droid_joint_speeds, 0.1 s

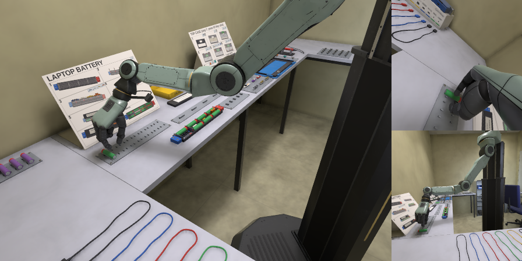R joints 31 34 58 34 -75 -75, 691 -233 813, 5 -7 -100, 79 62 0, 9, tips 19 36 148, 21 76 150, 8 52 89, -13 48 80. Torso joints 673. Base. Camera 509 555 1334, -13 -84 -54, -99 16 -2

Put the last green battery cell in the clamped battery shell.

[-0.06, 0.30, -0.62, 0.09, 0.14, -0.31, 0.92, 0.000, 0.000, 0.000, 0.000, 0.000, 0.000, 0.000, 0.000, 0.000, 0.000, 0.000, 0.000, 0.000, 0.000, 0.000, 0.00]
